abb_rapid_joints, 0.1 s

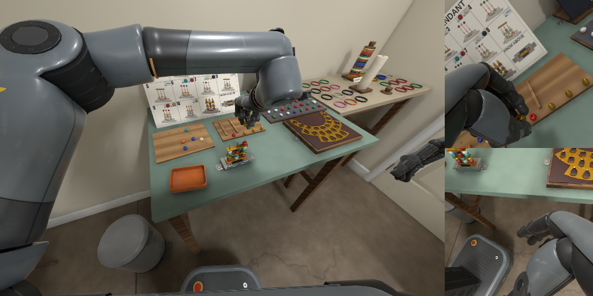R joints -51 79 75 112 134 -110 22, 265 -435 1014, -60 47 -65, 79 25 -56, 96, tips 17 -13 122, 29 106 123, 6 107 125, -18 107 121. L joints 112 28 -83 83 -108 91 -84, 541 -103 963, 10 4 -99, -94 -32 -10, 7, tips 17 -35 124, 25 -58 124, 6 -60 125, -13 -41 58. Torso joints 512. Base. Head -2 46. Camera 131 -4 1268, 69 -2 -72, -4 -100 0
T_ROB_R: MoveAbsJ [-50.9,79.2,75.0,112.3,133.5,-110.4,21.9], vmax, fine, tool0;
T_ROB_R: g_MoveTo 96.0;
T_ROB_R: Set_thumb [16.9,-12.7,121.9];
T_ROB_R: Set_index [29.1,106.0,123.5];
T_ROB_R: Set_middle [5.6,107.0,124.6];
T_ROB_R: Set_ring [-18.0,106.8,121.1];
T_ROB_L: MoveAbsJ [111.7,28.0,-82.6,83.3,-108.4,91.2,-84.1], vmax, fine, tool0;
T_ROB_L: g_MoveTo 7.0;
T_ROB_L: Set_thumb [17.3,-35.3,123.6];
T_ROB_L: Set_index [24.5,-58.1,124.1];
T_ROB_L: Set_middle [5.6,-59.6,124.8];
T_ROB_L: Set_ring [-13.4,-41.3,57.5];
Set_torso [512.5];
Set_base [0.0,0.0,0.0];
Set_head [-2.1,46.1];

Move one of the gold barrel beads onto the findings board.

T_ROB_R: MoveAbsJ [-50.9,79.2,74.9,112.2,133.6,-110.4,21.9], vmax, fine, tool0;
T_ROB_L: MoveAbsJ [108.8,21.9,-84.9,72.8,-111.5,86.2,-87.2], vmax, fine, tool0;
T_ROB_L: g_MoveTo 0.0;
T_ROB_L: Set_thumb [18.0,-42.6,121.2];
T_ROB_L: Set_index [24.5,-55.6,123.3];
T_ROB_L: Set_middle [5.6,-55.0,122.8];
T_ROB_L: Set_ring [-13.3,-41.4,57.5];
